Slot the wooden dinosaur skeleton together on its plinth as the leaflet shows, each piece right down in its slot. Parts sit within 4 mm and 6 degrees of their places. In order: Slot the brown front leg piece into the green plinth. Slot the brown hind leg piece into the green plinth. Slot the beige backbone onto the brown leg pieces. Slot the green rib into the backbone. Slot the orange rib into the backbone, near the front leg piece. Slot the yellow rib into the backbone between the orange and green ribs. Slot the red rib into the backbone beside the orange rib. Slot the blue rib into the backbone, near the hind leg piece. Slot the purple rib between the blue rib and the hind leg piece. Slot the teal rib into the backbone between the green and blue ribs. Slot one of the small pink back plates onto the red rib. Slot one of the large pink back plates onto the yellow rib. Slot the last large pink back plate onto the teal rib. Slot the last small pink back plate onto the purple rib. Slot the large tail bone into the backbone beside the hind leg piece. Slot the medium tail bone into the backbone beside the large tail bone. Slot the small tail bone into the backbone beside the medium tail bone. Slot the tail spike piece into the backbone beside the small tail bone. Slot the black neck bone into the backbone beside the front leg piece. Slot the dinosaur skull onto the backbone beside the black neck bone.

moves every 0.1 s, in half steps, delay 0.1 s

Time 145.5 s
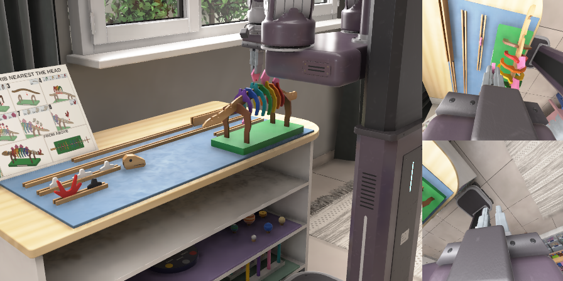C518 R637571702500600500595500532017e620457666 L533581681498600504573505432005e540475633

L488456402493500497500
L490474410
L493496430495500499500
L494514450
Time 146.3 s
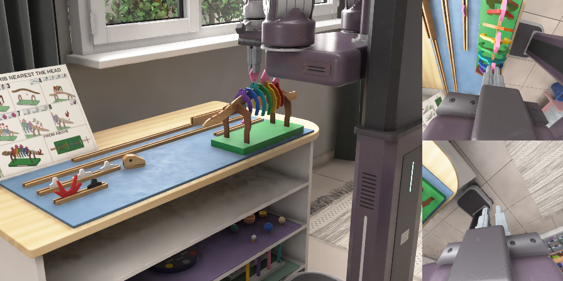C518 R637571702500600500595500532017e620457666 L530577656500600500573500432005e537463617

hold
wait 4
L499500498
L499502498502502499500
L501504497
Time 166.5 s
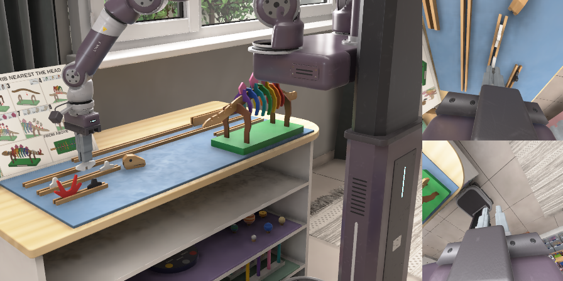C518 R629571693500600500595500532017e613457658 L414618576498600500578501437005e463513571

L593440554501460497500
L599444557501458497500
L600450559500458496500
L602454560500456496500
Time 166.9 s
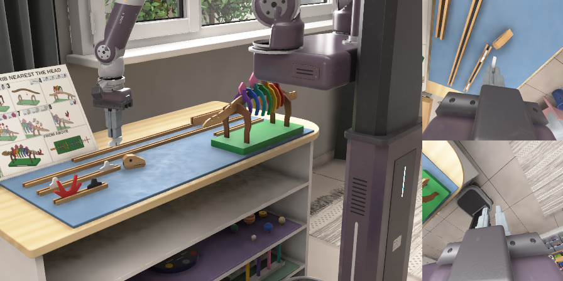C518 R629571694500600500595500532017e613457658 L434606588498600500593502463005e471493578

L603456559501454497500
L603460559501454497500
L604462561501456497500
L606464560501456497500
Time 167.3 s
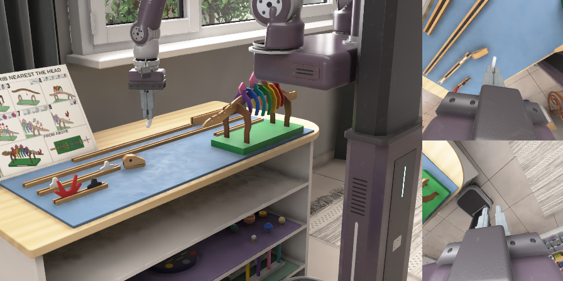C518 R629571694500600500595500532017e613457658 L456596602498600499600502497005e484479587

L606464560502454496500
L604468561502454496500
L604470561501454497500
L605474563501454497500
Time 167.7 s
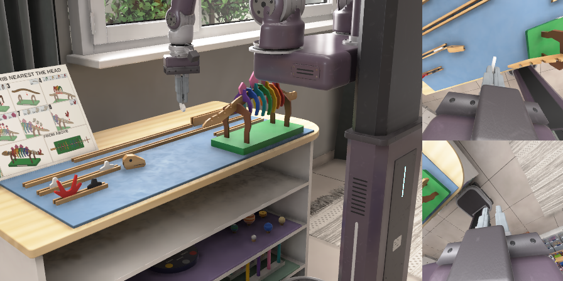C518 R629571694500600500595500532017e613457658 L479589616498600500595502531005e500470595

L605478563501454497500
L600486559502456496500
L593492554502458496500
L575504544501466497500
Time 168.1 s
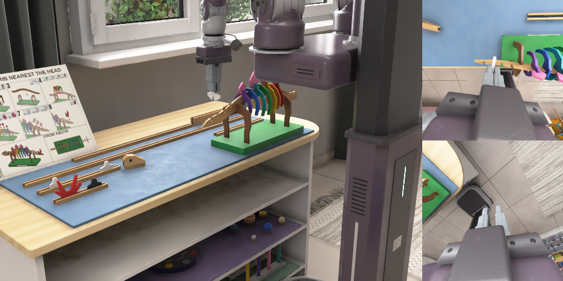C518 R629571694500600500595500532017e613457658 L501585629498600500579501561005e515465602

L555516533501476497500
L531520516502486496500
L512518504
L503512501
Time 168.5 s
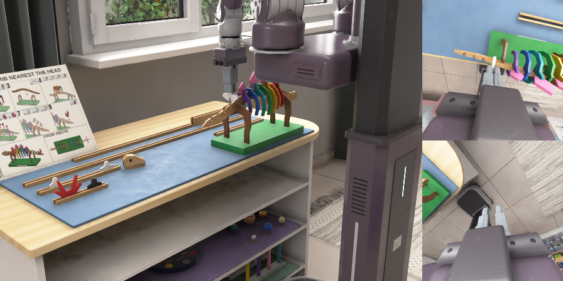C518 R629571694500600500595500532017e613457658 L511588635500600500568500573005e521468608

L500504500500500500500
hold
hold
hold
hold
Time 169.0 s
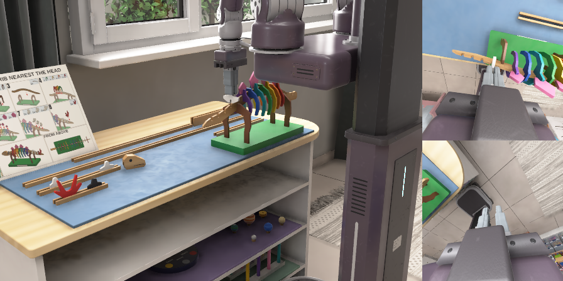C518 R629571694500600500595500532017e613457658 L512589636500600500568500573005e521469609

L498498497
L498500497
hold
hold
L499498498
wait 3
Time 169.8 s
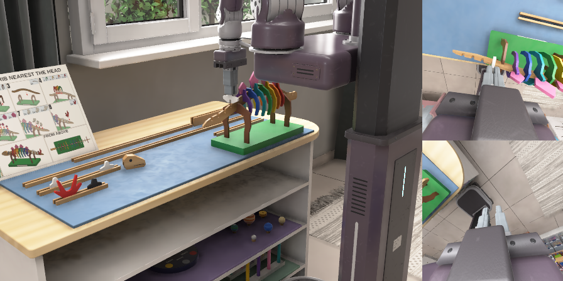C518 R629571694500600500595500532017e613457658 L511589635500600500568500573005e521469609

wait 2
L499500498
L498502497501500502500
L498504497
L499508498
L499510498
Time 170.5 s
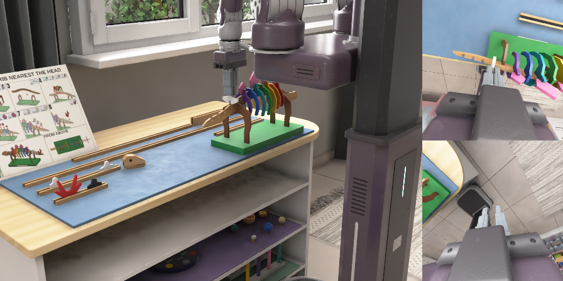C518 R629571694500600500595500532017e613457658 L511590635499600500568500573005e521469609

L499510498
L499508498503500501500
L499508498
L499508498
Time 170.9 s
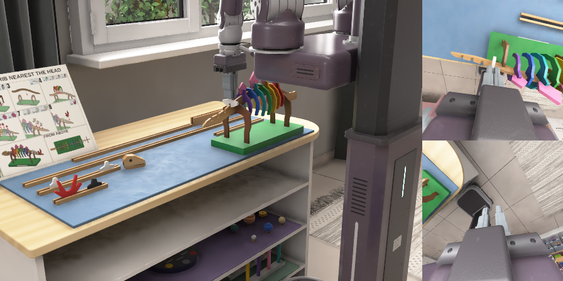C518 R629571694500600500595500532017e613457658 L511593635499600501568500573005e520471611

L499508498
L501510497
L501510497
L499506498
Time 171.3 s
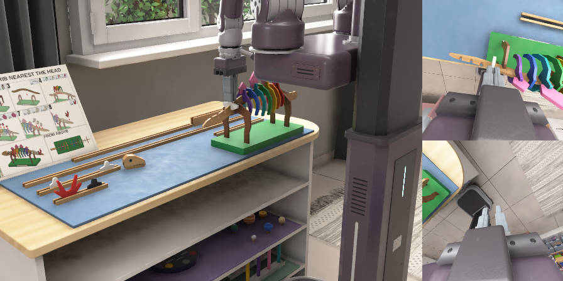C518 R629571694500600500595500532017e613457658 L511595635499600501568500573005e520473612

L499502498
hold
hold
L501500497500500500514
L501498497500500500507
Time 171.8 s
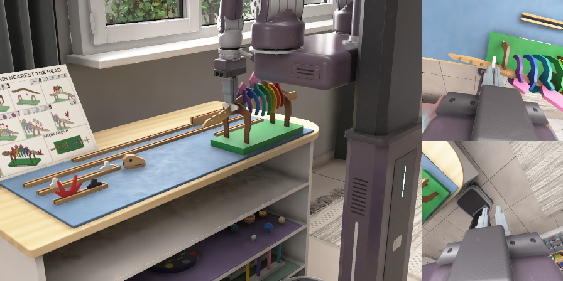C518 R629571694500600500595500532017e613457658 L511596636499600501568500573005e520473612

hold
L499500498
hold
hold
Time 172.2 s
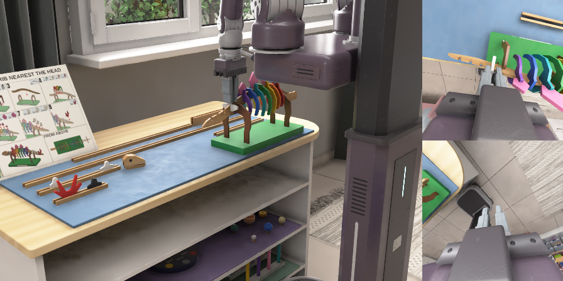C518 R629571694500600500595500532017e613457658 L511596635499600501568500573012e520473612

L498490497
L495474496500498500500
L481468488500490500500
L458472476500478500500
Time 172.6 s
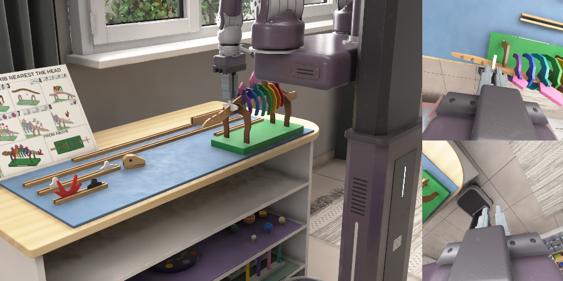C518 R629571694500600500595500532017e613457658 L510592635499600501567500574012e520471611

L431484462499464498500
L410498451500454500500
L399510444500448500500
L395518442498446501500
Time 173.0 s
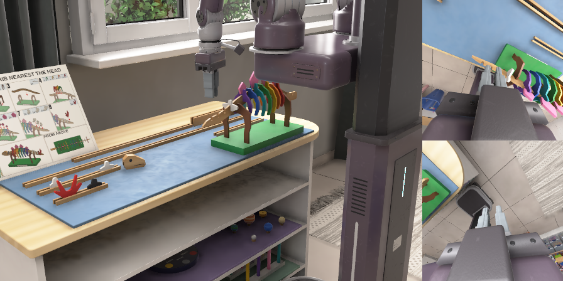C518 R629571694500600500595500532017e613457658 L494590626500600501543499590012e512469604

L395524442498446501500
L396526443499446503500
L398530442499446503500
L398534442498448501500
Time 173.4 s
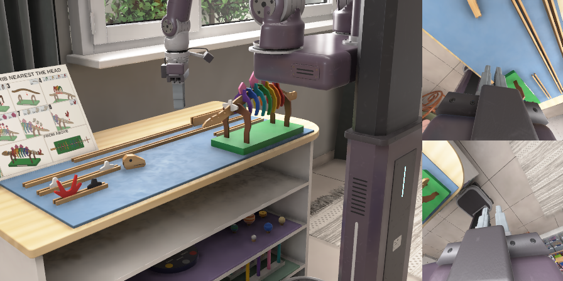C518 R629571694500600500595500532017e613457658 L471595614500600501503499600012e496474597

L398536442498448501500
L399538444498448504500
L402542445498448504500
L403546446499448503500
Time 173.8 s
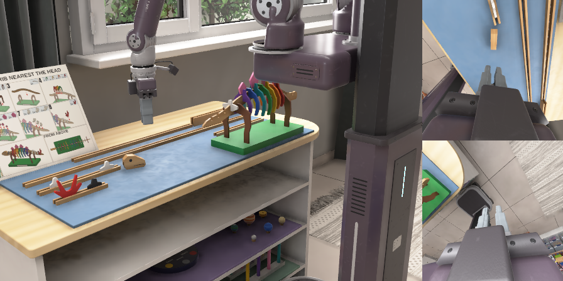C518 R629571694500600500595500532017e613457658 L449603602501600501465500594012e481484589

L406548449499452503500
L416550453499458503500
L432550461499464503500
L450546472499474503500
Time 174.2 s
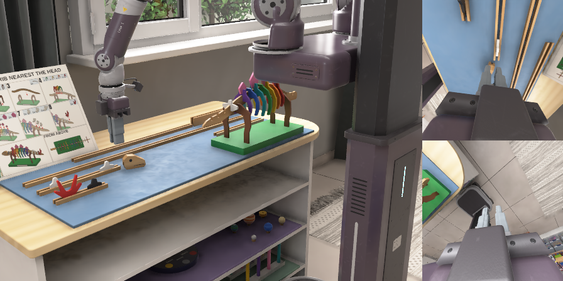C518 R629571694500600500595500532017e613457658 L429614591501600501435500576012e469499582

L468536482499484503500
L485526490499492503500
L496516498499496503500
hold
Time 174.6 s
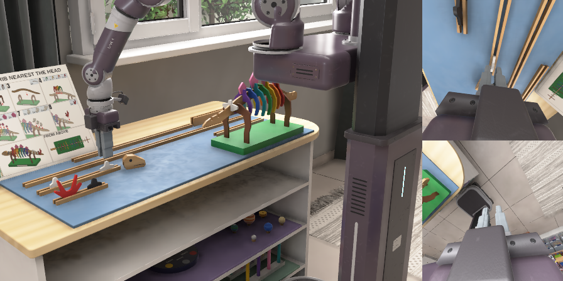C518 R629571694500600500595500532017e613457658 L423622588501600500427500568012e465510579

L500500500
hold
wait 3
L503496501
hold
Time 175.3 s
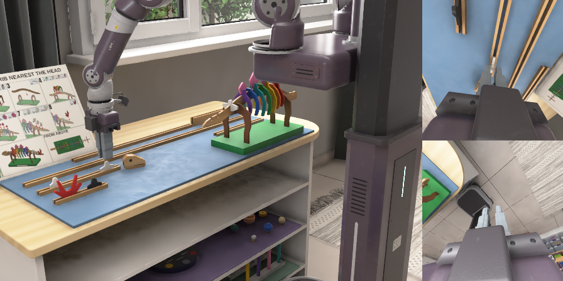C518 R629571694500600500595500532017e613457658 L423622588500600500427500568012e465511579

hold
hold
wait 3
L502498499500500500504
hold
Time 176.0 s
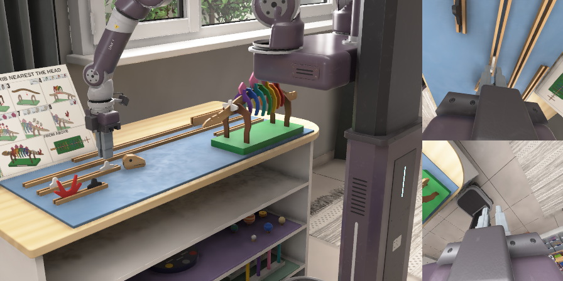C518 R629571694500600500595500532017e613457658 L423622588500600500427500568013e465510579

hold
hold
L502506499
L502518499499500503500
L500524500
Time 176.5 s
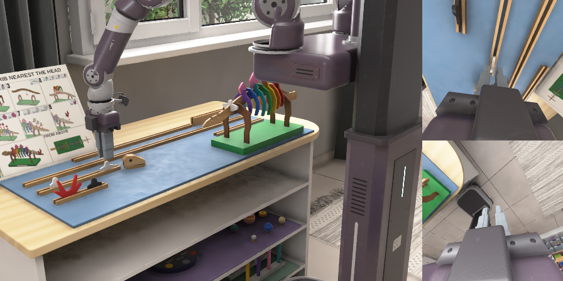C518 R629571694500600500595500532017e613457658 L423623588500600500427500568016e465511579

L502520499
L502510499
hold
hold
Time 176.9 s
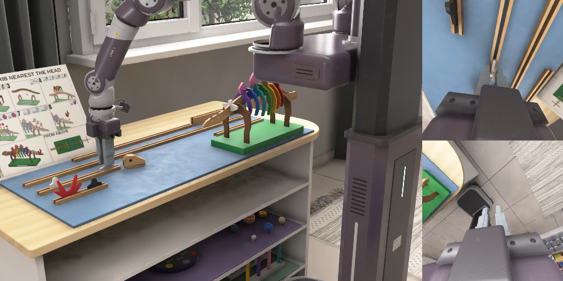C518 R629571694500600500595500532017e613457658 L423627588499600500427499568016e465515580

hold
L500498500500500500484
hold
hold
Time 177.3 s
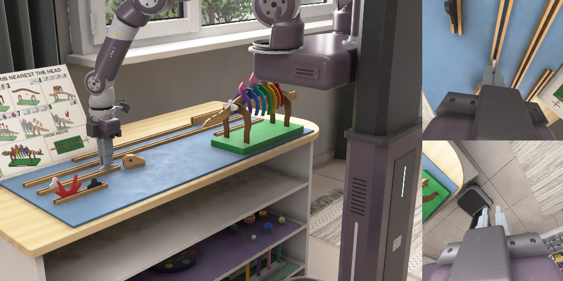C518 R629571694500600500595500532017e613457658 L423627588499600500427499568005e465515580

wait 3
L504478500500502500500
L511454503500506500500
L534438514500516500500
L560432527499530498500
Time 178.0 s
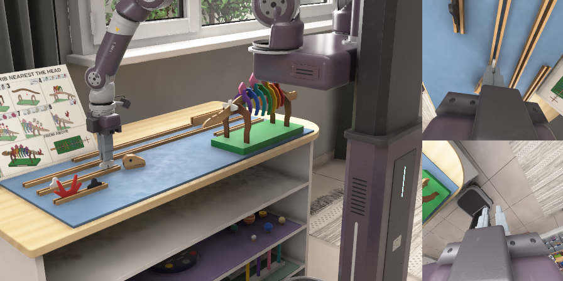C518 R629571694500600500595500532017e613457658 L424623589498600500428499570005e466510580

L581430538499544498500
L595434546501552497500
L603440550500554496500
L605446551500554496500
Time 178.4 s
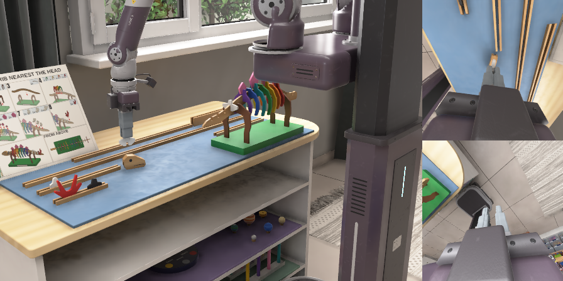C518 R629571694500600500595500532017e613457658 L440608597497600500453499588005e475491585

L605450551501556497500
L608454552501558497500
L611458553500560496500
L609460554500560496500
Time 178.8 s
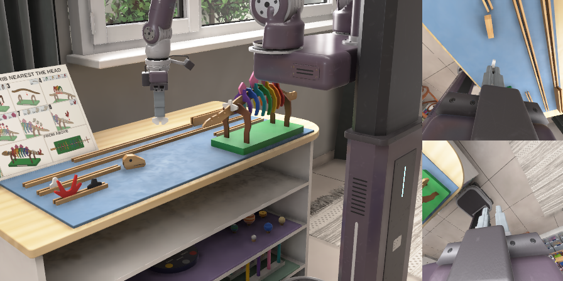C518 R629571694500600500595500532017e613457658 L463597609498600500493500600005e490477593

L611466553500560496500
L611470553501560497500
L605478551501556497500
L598488546500552496500
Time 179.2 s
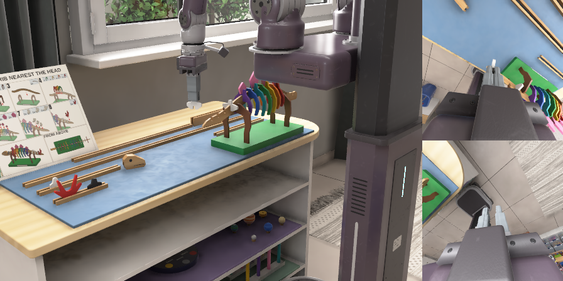C518 R629571694500600500595500532017e613457658 L487589621498600500538501593005e506468600

L580502536500544496500
L559516528501534497500
L533522515501518497500
L512520504501506497500
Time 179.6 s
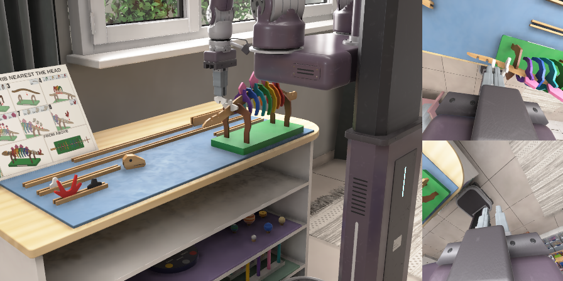C518 R629571694500600500595500532017e613457658 L505590629499600499566501575005e517468606

L503512498502502499500
L501504497
hold
hold
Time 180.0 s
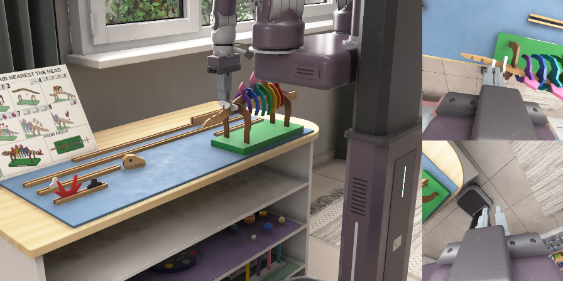C518 R629571694500600500595500532017e613457658 L506593630500600500568500573005e517470608

hold
hold
L496500498
hold
hold
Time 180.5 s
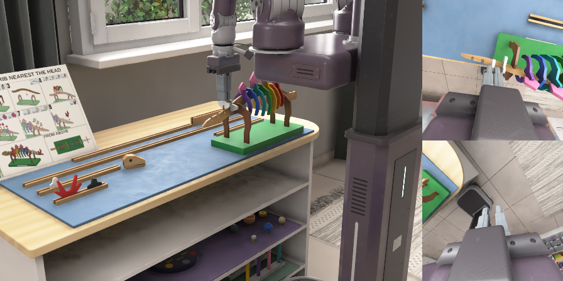C518 R629571694500600500595500532017e613457658 L506593630500600500568500573005e517470608

hold
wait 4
L501500497503500501500
L502504499
L501508497
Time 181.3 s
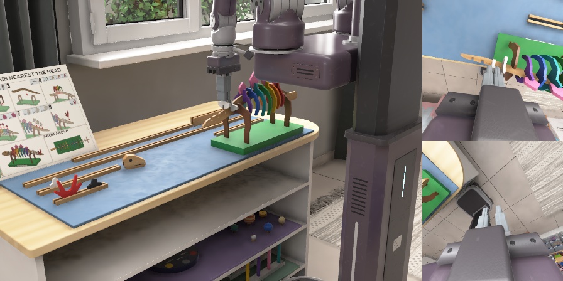C518 R629571694500600500595500532017e613457658 L506593630499600501568500573005e517470608

L499508498
L499508498
L499508498
L499508498
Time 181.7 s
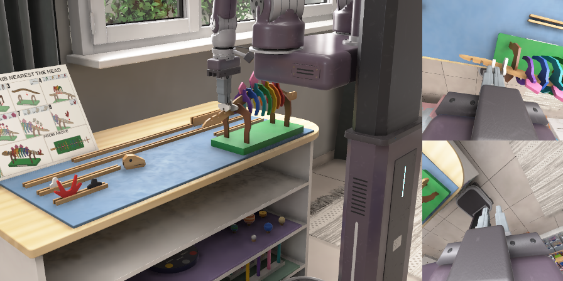C518 R629571694500600500595500532017e613457658 L506595630499600501568500573005e516472609

L499508498
L501508497
L501506497
hold
